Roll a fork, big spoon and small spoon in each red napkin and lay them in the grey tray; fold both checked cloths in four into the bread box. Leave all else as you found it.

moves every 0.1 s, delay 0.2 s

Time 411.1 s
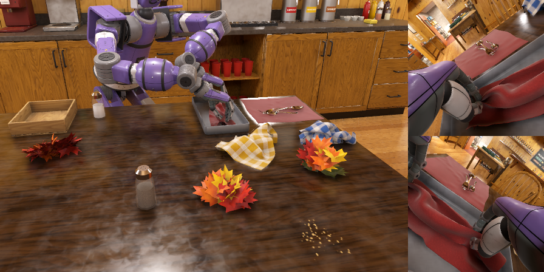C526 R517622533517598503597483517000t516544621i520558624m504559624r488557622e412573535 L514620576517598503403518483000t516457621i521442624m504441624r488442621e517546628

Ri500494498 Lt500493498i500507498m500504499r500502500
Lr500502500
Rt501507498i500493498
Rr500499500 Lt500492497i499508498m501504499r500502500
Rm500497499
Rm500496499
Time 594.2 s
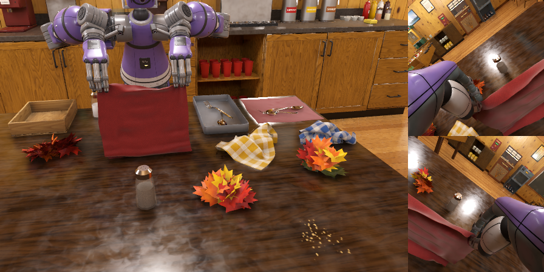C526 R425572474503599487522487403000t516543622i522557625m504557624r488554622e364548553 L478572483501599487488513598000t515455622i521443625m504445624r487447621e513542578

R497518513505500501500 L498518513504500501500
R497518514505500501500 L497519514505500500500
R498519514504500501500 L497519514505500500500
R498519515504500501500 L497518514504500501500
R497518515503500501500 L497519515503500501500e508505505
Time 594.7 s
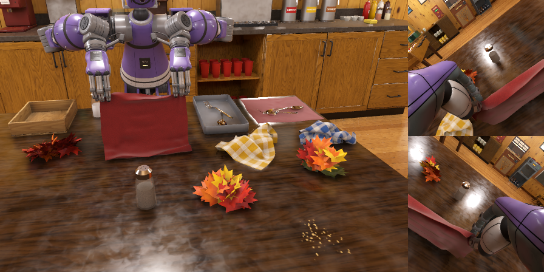C526 R423583481501600495522495403000t516543622i522557625m504557624r488554622e360551554 L477583490501600494488506599000t515455622i521443625m504445624r487447621e517546579

R497518517 L497518517502500500500
R496519519502500500500 L497519519502500500500
R496519520 L496519520
R496519520e485506506 L496519520
R496519521 L496519521
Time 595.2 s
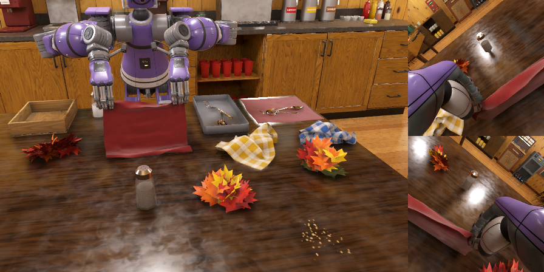C526 R422593490500600499522499402000t516543622i522557625m504557624r488554622e354556556 L476592499500600499488501599000t515455622i521443625m504445624r487447621e521550582

R496518521 L496519521
R496519521 L496519520
R497518520 L496518520
R496518521 L497518521e508506508
R496517520 L496517521e507504507
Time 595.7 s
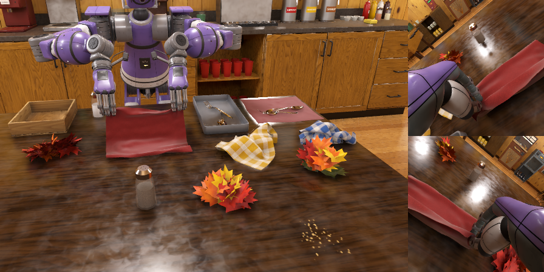C526 R420602501500600500522500402000t516543622i522557625m504557624r488554622e347560559 L474602510500600499488501599000t515455622i521443625m504445624r487447621e527555587

R496516521 L496516521
R496514521 L496514521
R496511521 L497512521
R496510521 L496510520
R497510521e492501505 L496510521
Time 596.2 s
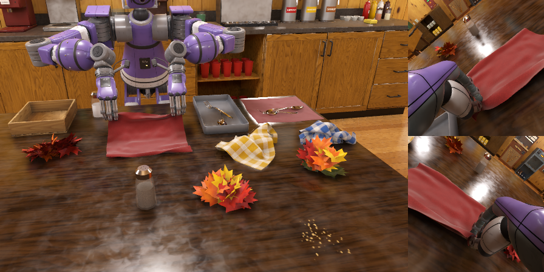C526 R418611512500600500522500402000t516543622i522557625m504557624r488554622e341565563 L472611521500600499488501599000t515455622i521443625m504445624r487447621e531559591

R497510520 L496510521
R496509519 L496509520
R496508518 L497508517
R497507516 L497507516
R498506515 L497507515e502501503
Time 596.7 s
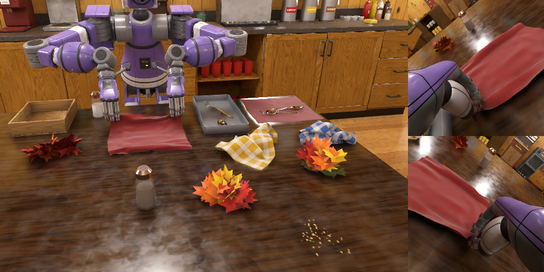C526 R416616523500600500522500402000t516543622i522557625m504557624r488554622e337567566 L470616532500600499488501599000t515455622i521443625m504445624r487447621e533562594

R498505513 L498505512
R498504510 L498504509
R499503507 L499503507
R499502504 L499502505
hold
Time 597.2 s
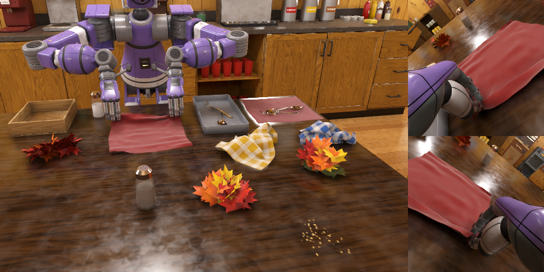C526 R415619530500600500522500402000t516543622i522557625m504557624r488554622e334569568 L468619539500600499488501599000t515455622i521443625m504445624r487447621e535563596

R500501501
hold
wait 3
Rt501507497i499494497m500499499r500503500 Lt501494497i499507497m501500500r500497500
Rt500495501i499502500m500504501r500508500 Lt500507501i500498499m500494501r500491501
Rt499486502i499507500m500508501r500508500 Lt500516503i500492501m500490502r501492500
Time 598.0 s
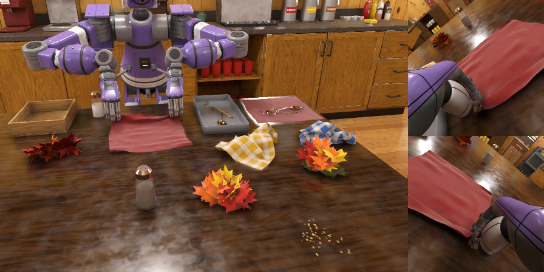C526 R415620531500600500522500402000t516543622i522557625m504557624r488554622e334569569 L468620540500600500488500599000t515455622i521443625m504445624r487447621e535564596

Rt499484503i500508501m500508501r500509500 Lt500517503i500491501m500490502r500491500
Rt499489502 Li500493501m500495501r500494500
Rm500502500 Lt500504500
hold
hold
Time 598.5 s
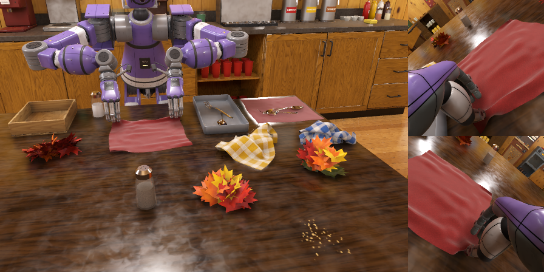C526 R415620531500600500522500402022t515528625i521565625m504566625r488565621e334569569 L468620540500600500488500599022t515472624i521435625m504435626r487435622e535564596

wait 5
R500499500 L500499500
R500497499 L500497500
R500493499 L500493499
R500490499 L501490499
R502488500499498500500 L503487499499500500500
R504487500499496500500 L507485500499501500500
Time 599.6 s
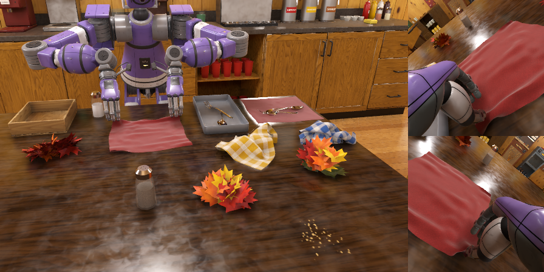C526 R415618531500600500522500402023t515528625i521565625m504566625r488566621e334568568 L468618540500600500488500599022t515472624i521434625m504435626r487434622e535563596

R508487501500494500500 L513484502499502500500
R512487502500490500500t500499500i500501500m500501500r500501500 L519482503498503500500t500503500i500498500m500497500r500497500
R516487503500487500500 L526479504497504500500t500505500i500496500m500495500r500495500e520486528
R518488503500484500500e506491494 L531478504496504500500e521486534
R520488504501483500500 L532478505496504500500e520488537
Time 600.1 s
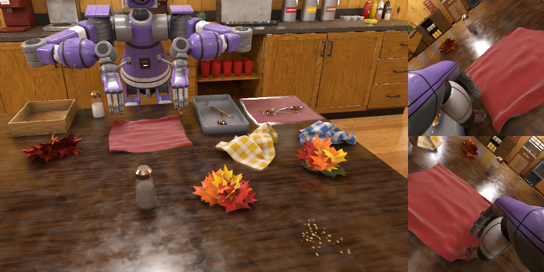C526 R419611532500600499534499406023t515528625i521566625m504566625r488566621e335566567 L475609541500600497491503600025t515473624i521433625m504433626r487433622e539559601

R520488504501483500500 L532479505496505500500
R519488504500483500500 L532479505496505500500
R519489504500484500500 L531479505496505500500
R520488504500484500500 L532478505497505500500
R520488503500483500500 L533478504497504500500
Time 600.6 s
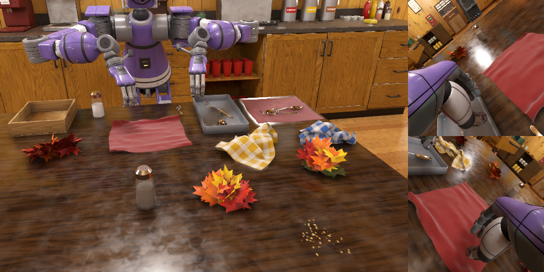C526 R429605534500600500561500420024t515527625i521566625m504567625r488567622e339562564 L492598543499599489500511599031t515476624i521430625m504430626r487429622e549553620

R520490504500483500500 L532481505497504500500
R522491505501484499500 L531483505497503500500
R525494507501484499500 L531487505498503500500
R528496509500483500500e521496490 L530491505
R529499511500483500500e522498491 L529496505499501500500
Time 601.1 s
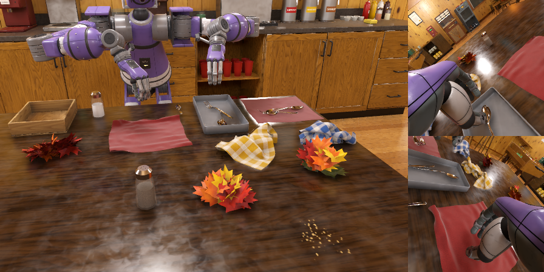C526 R440599536500600501582500442024t515527625i521566625m504567625r488567622e345560560 L508587545498599484507516598031t515476624i521430625m504430626r487429622e553551638

R531501512500483500500e525500491 L529498505
R532502512500483499500e526503492 L529499506
R532502512500484499500e529501492 L528499506
R532501512500484500500e530502493 L529498505
R531501512500483500500e532502494 L528498505
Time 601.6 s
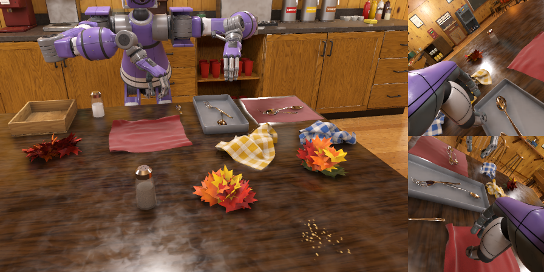C526 R456600542500600500595500470024t515527625i521566625m504567625r488567622e358559555 L524586548498598483509518598031t515476624i521430625m504430626r487429622e553551649

R531502512500483500500 L528499505
R531502511500484499500 L528499505
R532502512500484499500 L529499505
R532501512500484500500 L528498505
R532501512500483500500 L528498505
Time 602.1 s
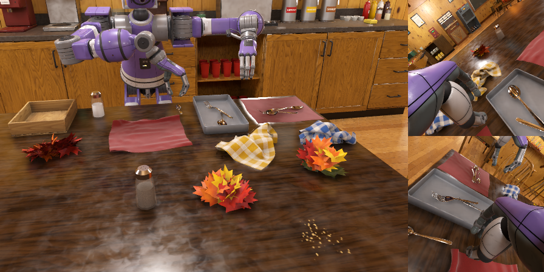C526 R473600548500600501600500500024t515527625i521566625m504567625r488567622e374560552 L539585551498598482509518598031t515476624i521430625m504430626r487429622e552551655

R531502512500483499500 L528499505
R530504512500485499500 L525499505
R528505512499487500500 L520499504
R527507512499488500500e532498508 L514499503
R526510513500489500500e529492508 L509500502
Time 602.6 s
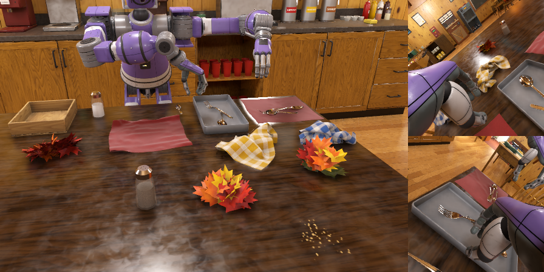C526 R490602554500600501596500529024t515527625i521566625m504567625r488567622e393563553 L553584553498598482509518598031t515476624i521430625m504430626r487429622e552551658

R524512513500491500500e527491508 L505500501
R523512513500492499500e526496509 L504500500
R523512512500492499500e527500511 L503500500
R522512512500492500500 L502500500
R520511511500493500500 L502500501
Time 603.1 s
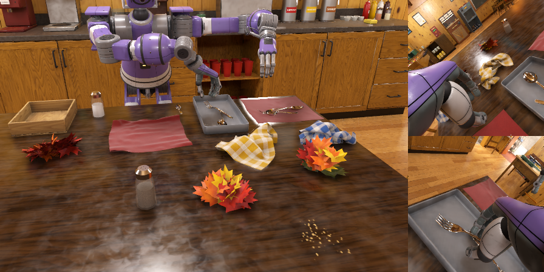C526 R503607561500600501588500547024t515527625i521566625m504567625r488567622e409561558 L557584554498598482509518598031t515476624i521430625m504430626r487429622e552551658

R518510510500493500500 L502500501
R512507507499495500500 L502500500
R507504505
R503502502500499499500
hold
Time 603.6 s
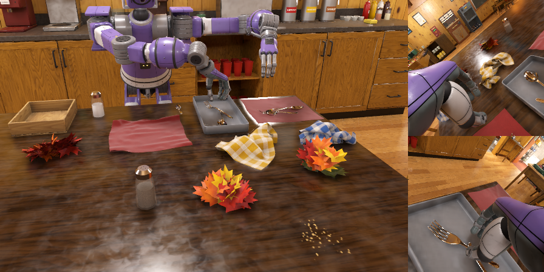C526 R512612566499600500582501557024t515527625i521566625m504567625r488567622e422563565 L558584554498598483509518598031t515476624i521430625m504430626r487429622e552551658

R500500499500500500500
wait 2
Rt500502500r500499500
R501502500t500501500i500499500m500499500
R501504500
R501505500
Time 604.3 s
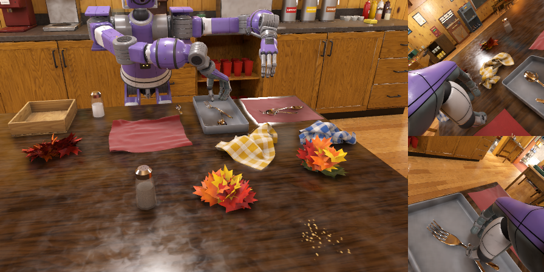C526 R512612566500600500582500557024t515527625i521566625m504567625r488567622e423563566 L558584554498598482509518598031t515476624i521430625m504430626r487429622e552551658

R500505500
R500505500
R500506500
R501506500
R501506500
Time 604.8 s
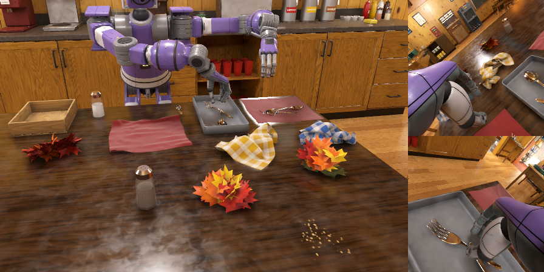C526 R513615566500600500582500557022t515528625i521565625m504566625r488566621e424565566 L558584554498598483509518598031t515476624i521430625m504430626r487429622e552551658

R500506500
R500506500
R500506500
R500506500
R500506500
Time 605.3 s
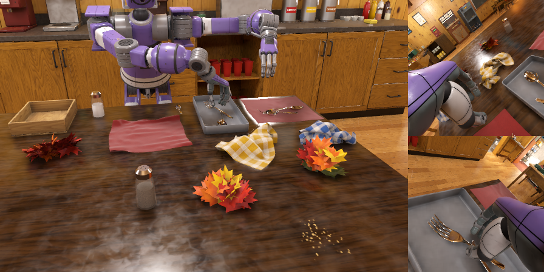C526 R513618566500600500582500557022t515528625i521565625m504566625r488566621e424567567 L558584554498598483509518598031t515476624i521430625m504430626r487429622e552551658

R501505500
R501505500
R500505500
R500505500
R500504500
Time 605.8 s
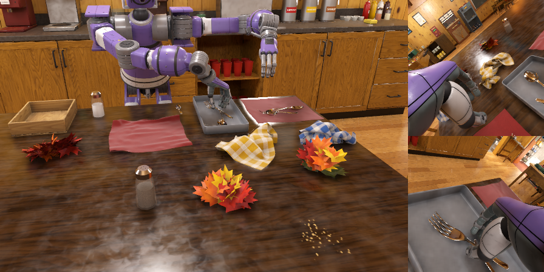C526 R513621566500600500582500557022t515528625i521565625m504566625r488566621e425568568 L558584554498598483509518598031t515476624i521430625m504430626r487429622e552551658

R500503500
hold
hold
hold
Rt500501500r500498500
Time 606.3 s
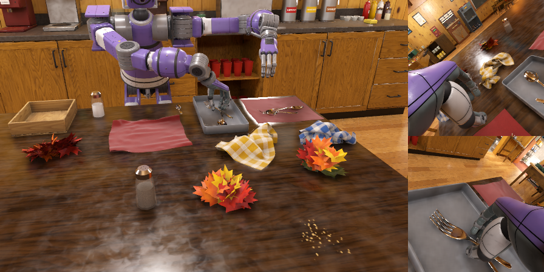C526 R513623566500600500582500557022t515528625i521565625m504566625r488566621e425569568 L558584554498598482509518598031t515476624i521430625m504430626r487429622e552551658

Rt500506498i499497499m500498499
Rt500501500i499500500m500499500
Rt500505499i500497500m500499500
Rt501508498i500495499m500498500
Rt500499500i501500500m500499500
Rt500497501i500501500r500497500
Rt500500501i500499500m500499500
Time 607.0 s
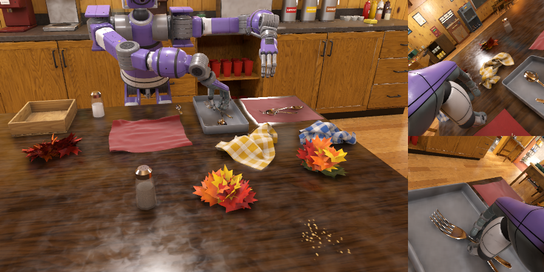C526 R513623566500600500582500557014t515534623i521562625m504564625r488564621e425569568 L558584554498598483509518598031t515476624i521430625m504430626r487429622e552551658

Rt500500501i500498501m500498501r500498500
Rt500503499i500498500m500499500
Rt500499500i500500501m500499500
Rm500499500
Ri500499500r500498500
Rt500504499i500496498m500498499
Rt500502501i500498500m500497500
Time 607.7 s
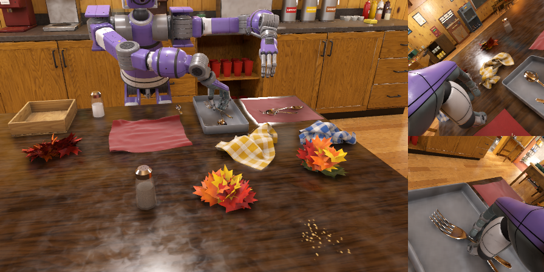C526 R513623566500600500582500557013t515533624i521561626m504561626r488561621e425569568 L558584554498598483509518598031t515476624i521430625m504430626r487429622e552551658

Rt500503499i500497499m500498499
Rt501507498i500495499m500498499
Rt500499500i500501500m500499500
Rt499498501i500502501m500500501r500498500
Rt499499500i500501500
Rt500498500i500500501r500499500
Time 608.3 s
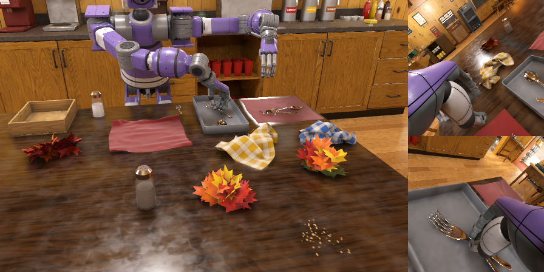C526 R513623566500600500582500557003t516539623i521556624m504558624r488559621e425569568 L558584554498598482509518598031t515476624i521430625m504430626r487429622e552551658

Rt500501500i500499500m500499500r500499500
Rt501505499i500497499m500498499
Rt501512496i500494497m500496498
Rt500499501i500500501m500499500
Rt500499500i500500501r500495500
Rt500499500i500499500
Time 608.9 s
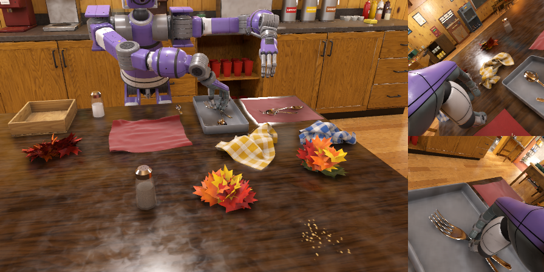C526 R513623566500600500582500557000t516541622i521555624m504557624r488557621e425569568 L558584554498598482509518598031t515476624i521430625m504430626r487429622e552551658

Rt500503499i500496498m500498499r500495500
hold
hold
hold
hold
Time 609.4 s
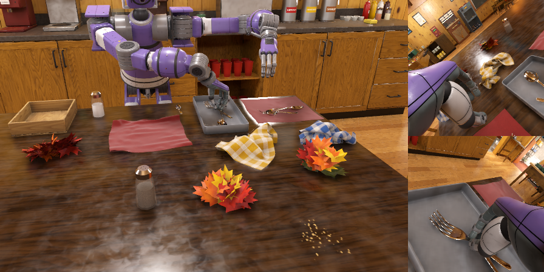C526 R513623566500600500582500557000t516541623i521554624m504555624r488551622e425569568 L558584554498598482509518598031t515476624i521430625m504430626r487429622e552551658

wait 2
R500500500
R500499500
R500498500
R500497500
R500496500t500503499
R500495499t500499502i500499501m500497501
R500495499
Rt500500502i500498501m500497501
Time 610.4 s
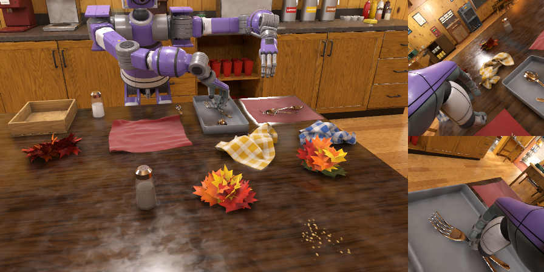C526 R513622566500600500582500557000t515542622i521553624m504555624r488551622e425569568 L558584554498598483509518598031t515476624i521430625m504430626r487429622e552551658

Rt500501500i500499500m500501500
R500500500t500506498i499496499m500499500
R500499500t500503498i499499499m500501500r500502500
R500498500t500493500i500508500m500508500r500509500
R500496500t500484501i500515500m500515500r500513500
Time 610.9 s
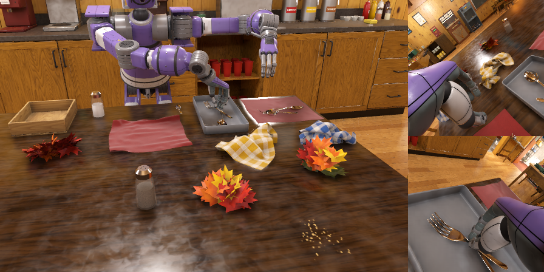C526 R513620565500600500582500557000t515542624i521553625m504552625r488551622e424568567 L558584554498598482509518598031t515476624i521430625m504430626r487429622e552551658

R500494500t500483501i500515500m500512500r500516500
R500492501m500510500r500509500
R500492501i500504500r500506500
R500493500
R500496500
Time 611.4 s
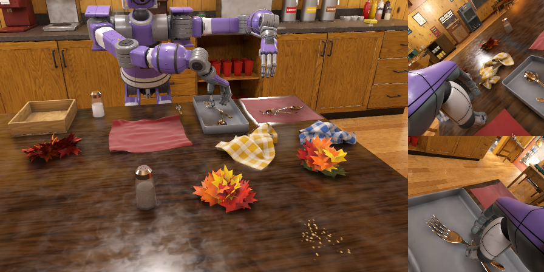C526 R513617566500600500582500557028t515525625i521569625m504567625r488568621e424567567 L558584554498598482509518598031t515476624i521430625m504430626r487429622e552551658

R500498500
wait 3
Rt500498500i500503501m500499499
Rt500489501i499513502m500488492r500492496
Rt500476501i497525501m501479475r501477482
Rt501472500i495528499m502477458r502470461
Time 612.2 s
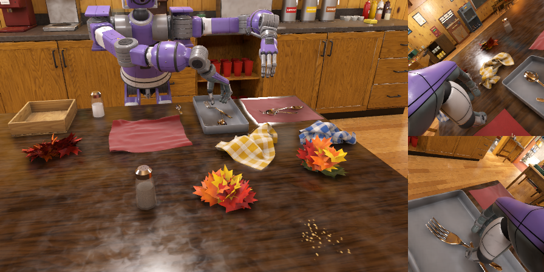C526 R513616566500600500582500557030t515524625i521570626m504569625r488570622e424566567 L558584554498598483509518598031t515476624i521430625m504430626r487429622e552551658

Rt500474497i495523496m502487461r502480454
Rt500485497m501498479r501494468
Rm500498493r500502485
Rm500500496r500501493
hold
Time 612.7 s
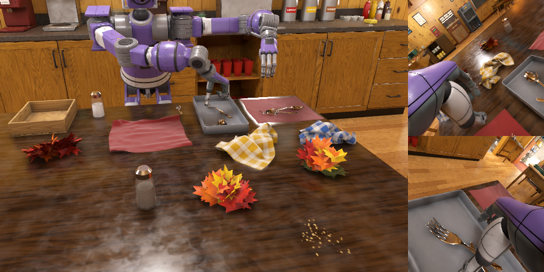C526 R513616566500600500582500557069t515490624i515604624m506544578r490539573e424566567 L558584554498598482509518598031t515476624i521430625m504430626r487429622e552551658

hold
hold
hold
Rt500510501i500488502
Rt500515501i500483499
Rt500515499i500484496
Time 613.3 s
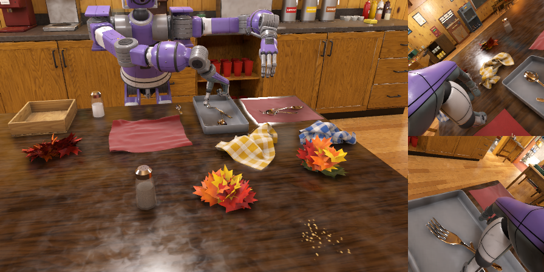C526 R513616566500600500582500557071t515488623i515605624m506544574r490540566e424566567 L558584554498598483509518598031t515476624i521430625m504430626r487429622e552551658

Rt500511493i500488488
Rt500511486i501488485
Rt501510485i502489488
Rt501510489i502490494
Rt501512495i501491499
